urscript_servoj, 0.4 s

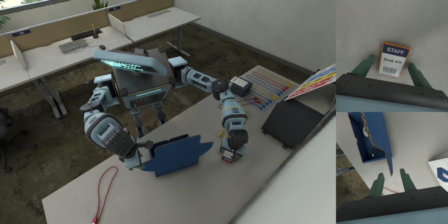R joints 145 14 -89 38 -67 107 -58, 644 -159 249, -4 23 -97, 100 -3 -5, 42. L joints 133 28 -112 51 -75 88 -28, 664 322 18, -7 8 -99, -76 -66 0, 88. Torso joints 327. Base. Camera 992 -138 912, -64 20 -74, 34 94 -4
servoj([2.5306, 0.2469, -1.5554, 0.6624, -1.1773, 1.8637, -1.0089]) # right
rq_move(159) # right
servoj([2.3164, 0.4901, -1.9471, 0.8948, -1.3176, 1.5410, -0.4966]) # left
rq_move(50) # left
set_torso([0.327])
set_base([0.000, 0.000, 0.0000])

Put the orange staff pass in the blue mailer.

servoj([2.5304, 0.2455, -1.5556, 0.6598, -1.1776, 1.8641, -1.0101]) # right
servoj([2.3068, 0.4900, -1.9478, 0.8939, -1.3197, 1.5327, -0.4918]) # left
rq_move(64) # left
set_base([0.000, 0.000, -0.0001])
